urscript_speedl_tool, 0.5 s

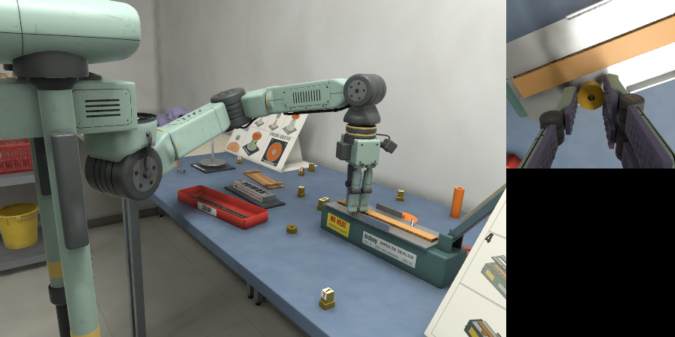R 234 296 815, 0 100 0, 21 0 -98, 24. Base. Camera 1246, 1 27 96, 100 -2 0

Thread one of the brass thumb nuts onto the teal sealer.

speedl(in_tool([-0.001, 0.000, 0.000, 0.00, 0.00, 2.15]), a=5)
rq_move(221)
set_base([0.000, 0.000, 0.000])
